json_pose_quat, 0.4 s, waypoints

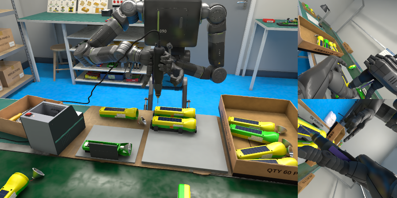R 467 -2 1000, 83 55 -5, -55 83 -10, 20, tips 120 -2 27, 20 36 83, 5 31 82, -14 37 82, -27 34 82. L 354 0 918, 89 -45 -5, -45 -89 0, 55, tips 15 1 124, 15 -94 126, 6 -43 74, -10 -40 66, -21 -39 59. Camera 1252 2 1322, -86 -9 -50, -10 99 1
{"right": {"position": [0.467, -0.002, 1.000], "rotation": [0.670, -0.243, 0.682, 0.165], "gripper": 0.020, "thumb": [0.120, -0.002, 0.027], "index": [0.020, 0.036, 0.083], "middle": [0.005, 0.031, 0.082], "ring": [-0.014, 0.037, 0.082], "little": [-0.027, 0.034, 0.082]}, "left": {"position": [0.354, 0.000, 0.918], "rotation": [0.157, 0.703, -0.168, 0.672], "gripper": 0.055, "thumb": [0.015, 0.001, 0.124], "index": [0.015, -0.094, 0.126], "middle": [0.006, -0.043, 0.074], "ring": [-0.010, -0.040, 0.066], "little": [-0.021, -0.039, 0.059]}}

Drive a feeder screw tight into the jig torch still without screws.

{"right": {"position": [0.469, -0.004, 0.999], "rotation": [0.666, -0.245, 0.685, 0.164], "gripper": 0.019, "thumb": [0.120, -0.002, 0.028], "index": [0.020, 0.034, 0.076], "middle": [0.005, 0.030, 0.077], "ring": [-0.014, 0.038, 0.077], "little": [-0.027, 0.032, 0.077]}, "left": {"position": [0.354, 0.000, 0.919], "gripper": 0.054, "thumb": [0.015, 0.000, 0.124], "index": [0.016, -0.094, 0.126], "ring": [-0.009, -0.040, 0.065]}}
